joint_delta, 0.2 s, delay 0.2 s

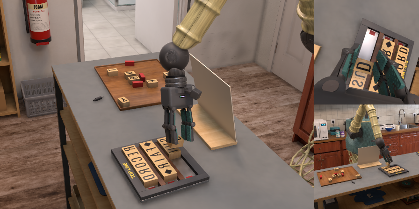R joints 144 -1 -5 111 50 -38 47, 722 -166 92, 12 41 -90, 99 -6 11, 41. Torso joints 586. Base. Camera 1303 589 752, -47 -72 -51, -85 53 4

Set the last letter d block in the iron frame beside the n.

R490489527497530533516490 B500500500
